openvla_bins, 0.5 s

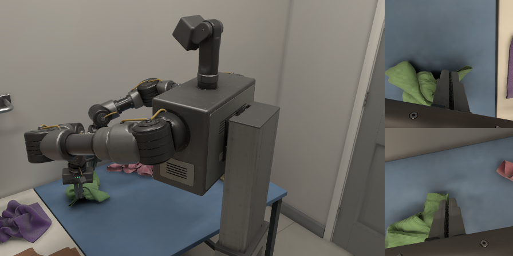R -453 181 1691, -29 77 57, 72 -22 66, 3. L -455 268 1508, -10 87 49, -96 3 -26, 3. Base. Camera 1755, 4 -91 -41

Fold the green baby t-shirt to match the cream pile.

174 77 110 110 155 147 6 139 85 90 129 168 156 3 128 128 128
